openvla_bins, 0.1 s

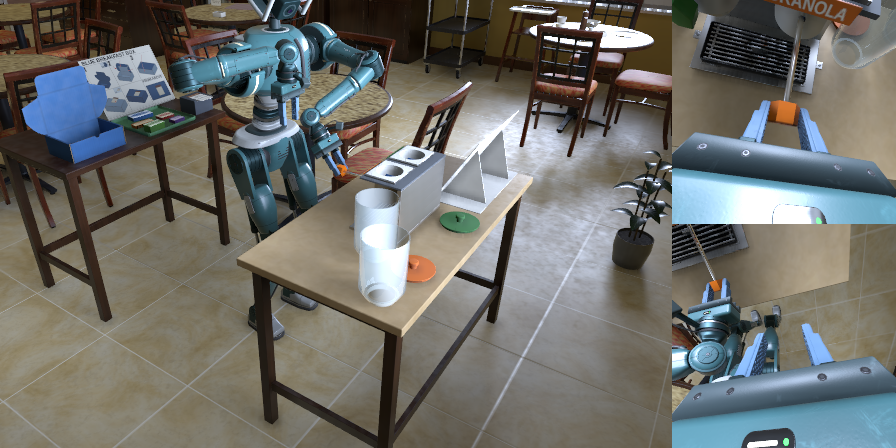R -148 -333 1763, 0 86 52, -57 42 -71, 49. L 16 -190 1961, 51 85 11, -56 43 -71, 39. Base. Camera 1009, 1 -86 -51

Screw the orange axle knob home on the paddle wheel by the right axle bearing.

128 128 128 128 128 128 114 135 130 124 128 128 128 1 128 128 128
